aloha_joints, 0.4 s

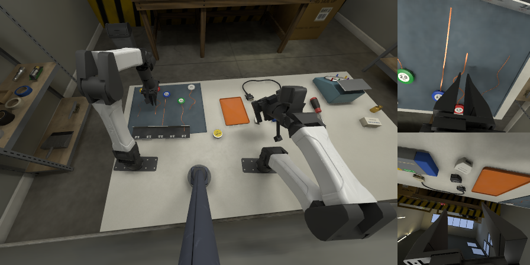R joints 4 -54 150 31 90 -24, 288 -305 113, 80 4 -60, -30 90 -33, 75. L joints 6 25 92 65 89 9, 384 258 43, -3 -1 -100, -5 100 -1, 14. Camera -96 1 624, 46 1 -89, 2 -100 0
[0.105, 0.438, 1.597, 1.139, 1.561, 0.152, 0.18, 0.062, -0.945, 2.621, 0.540, 1.576, -0.422, 1.00]

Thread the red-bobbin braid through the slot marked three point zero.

[0.101, 0.443, 1.600, 1.127, 1.561, 0.155, 0.18, 0.062, -0.945, 2.621, 0.540, 1.576, -0.422, 1.00]
